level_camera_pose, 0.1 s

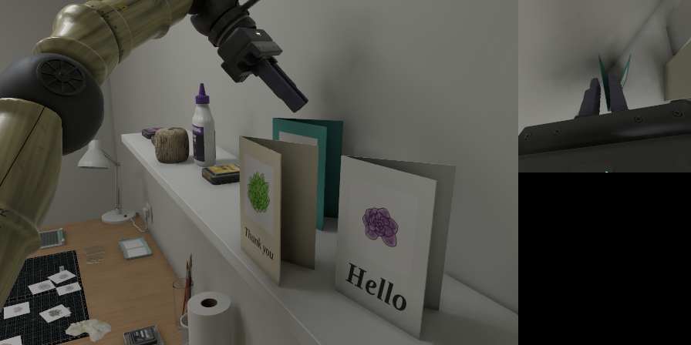R 53 80 653, 67 71 -21, -31 0 -95, 15. Camera 1604, 0 27 96, 100 0 0
R513520413567571479469500405015

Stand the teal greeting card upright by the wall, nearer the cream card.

R504513411567571479469500405015
